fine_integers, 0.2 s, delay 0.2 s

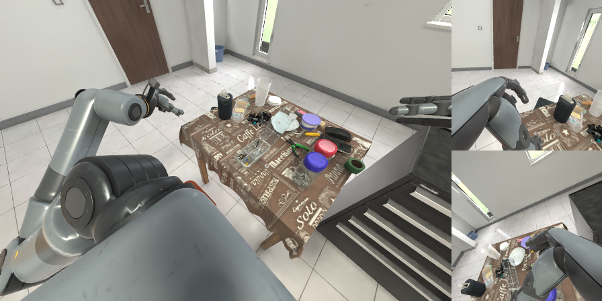R 578 2 1199, -1 89 -46, 95 -13 -27, 96, tips 17 -13 122, 29 106 124, 6 107 125, -18 107 121. L 288 538 1067, 72 -6 -69, -15 -99 -8, 38, tips 17 -7 120, 27 -79 113, 6 -44 75, -13 -40 67. Camera 101 56 1397, 42 47 -78, 74 -67 0
57830,240,119900,-17247,-12686,-7597,9600,1682,-1267,12194,2905,10594,12350,560,10698,12462,-1797,10677,12109,28833,53769,106746,-28682,2661,-12281,3815,1713,-671,12035,2680,-7901,11333,560,-4370,7488,-1309,-4011,6671

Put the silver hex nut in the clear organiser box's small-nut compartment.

57839,264,119906,-17240,-12689,-7592,9600,1682,-1267,12195,2905,10594,12351,560,10697,12462,-1797,10676,12109,33157,55946,97825,-30258,1092,-8150,1616,1720,-2441,10780,2535,-6805,10942,560,-4346,7545,-1290,-4014,6661
